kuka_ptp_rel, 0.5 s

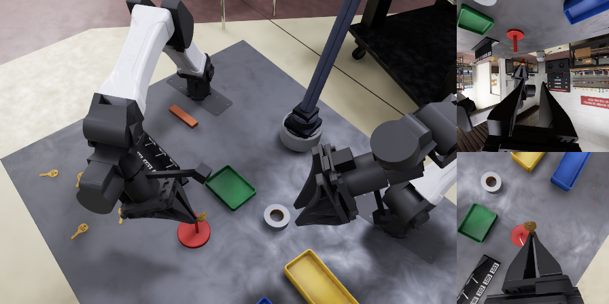R joints 29 34 70 69 63 83, 389 13 120, -13 45 -88, 81 56 17, 5. L joints 19 -47 135 34 68 -27, 285 175 195, 62 -61 -49, 76 61 21, 34. Camera 615 300 789, -46 -40 -79, -67 74 1

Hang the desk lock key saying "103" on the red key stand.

R: PTP_REL {A1 4.83, A2 0.89, A3 1.92, A4 -8.92, A5 -16.63, A6 6.46}
R: GRIP(3.4)
L: PTP_REL {A1 6.66, A2 6.86, A3 -2.37, A4 -2.43, A5 3.24, A6 -0.46}
